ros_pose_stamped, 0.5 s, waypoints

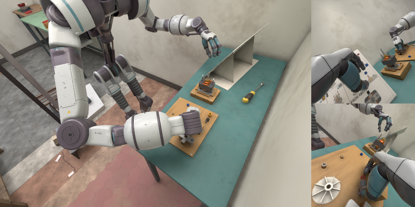R 610 -66 813, -2 7 -100, -26 96 7, 13, tips 24 35 133, 26 82 135, 8 54 93. L 498 394 958, 53 -31 -79, -67 41 -61, 40, tips 21 -28 153, 30 -89 155, 6 -89 154. Base. Camera 802 -479 1524, -48 45 -76, 78 62 -12
right_pose: {position: {x: 0.6102, y: -0.0658, z: 0.8133}, orientation: {x: 0.130, y: -0.991, z: -0.034, w: 0.007}}
right_gripper: {position: 0.0129}
right_thumb: {thumb_x: 0.0244, thumb_y: 0.0347, thumb_z: 0.1334}
right_index: {index_x: 0.0257, index_y: 0.0817, index_z: 0.1352}
right_middle: {middle_x: 0.0083, middle_y: 0.0543, middle_z: 0.0930}
left_pose: {position: {x: 0.4983, y: 0.3938, z: 0.9581}, orientation: {x: -0.464, y: 0.824, z: -0.281, w: 0.163}}
left_gripper: {position: 0.0405}
left_thumb: {thumb_x: 0.0215, thumb_y: -0.0278, thumb_z: 0.1532}
left_index: {index_x: 0.0296, index_y: -0.0885, index_z: 0.1547}
left_middle: {middle_x: 0.0060, middle_y: -0.0888, middle_z: 0.1543}
base: {forward: 0.0000, left: 0.0000, turn_left: 0.000}

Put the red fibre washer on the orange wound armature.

right_pose: {position: {x: 0.6108, y: -0.0658, z: 0.8102}, orientation: {x: 0.130, y: -0.991, z: -0.034, w: 0.007}}
right_gripper: {position: 0.0058}
right_thumb: {thumb_x: 0.0245, thumb_y: 0.0398, thumb_z: 0.1333}
right_index: {index_x: 0.0267, index_y: 0.0767, index_z: 0.1352}
right_middle: {middle_x: 0.0081, middle_y: 0.0544, middle_z: 0.0928}
left_pose: {position: {x: 0.4982, y: 0.3936, z: 0.9582}, orientation: {x: -0.463, y: 0.824, z: -0.281, w: 0.163}}
left_gripper: {position: 0.0409}
left_thumb: {thumb_x: 0.0216, thumb_y: -0.0274, thumb_z: 0.1533}
left_index: {index_x: 0.0296, index_y: -0.0884, index_z: 0.1543}
left_middle: {middle_x: 0.0055, middle_y: -0.0887, middle_z: 0.1544}
